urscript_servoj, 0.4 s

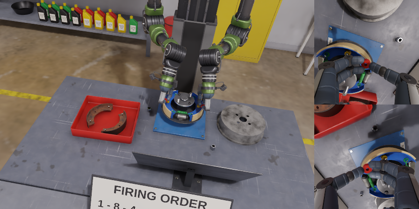R joints -24 -4 106 -24 -72 -140, 466 -89 993, -3 1 -100, -97 25 3, 9, tips 0 -14 129, 12 13 131, -12 12 131. L joints -25 -4 106 -24 -71 -140, 468 86 993, -2 -1 -100, 97 23 -2, 8, tips 0 13 129, 12 -14 131, -12 -11 131. Torso joints 821. Base. Camera 1408 -45 1821, -74 -6 -67, -15 99 7
servoj([-0.4263, -0.0715, 1.8481, -0.4178, -1.2484, -2.4396]) # right
rq_move(237) # right
set_thumb([0.000, -0.014, 0.129]) # right
set_index([0.012, 0.013, 0.131]) # right
set_middle([-0.012, 0.012, 0.131]) # right
servoj([-0.4321, -0.0683, 1.8445, -0.4133, -1.2372, -2.4513]) # left
rq_move(238) # left
set_thumb([0.000, 0.013, 0.129]) # left
set_index([0.012, -0.014, 0.131]) # left
set_middle([-0.012, -0.011, 0.131]) # left
set_torso([0.821])
set_base([0.000, 0.000, 0.0000])

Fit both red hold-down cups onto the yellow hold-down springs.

servoj([-0.5230, -0.1764, 1.9071, -0.4647, -1.2554, -2.3309]) # right
rq_move(255) # right
set_thumb([0.000, -0.011, 0.127]) # right
set_index([0.012, 0.010, 0.130]) # right
set_middle([-0.012, 0.010, 0.130]) # right
servoj([-0.5249, -0.1746, 1.9049, -0.4597, -1.2414, -2.3453]) # left
rq_move(255) # left
set_thumb([0.000, 0.010, 0.128]) # left
set_index([0.012, -0.010, 0.129]) # left
set_middle([-0.012, -0.009, 0.129]) # left
set_base([0.000, 0.000, -0.0002])
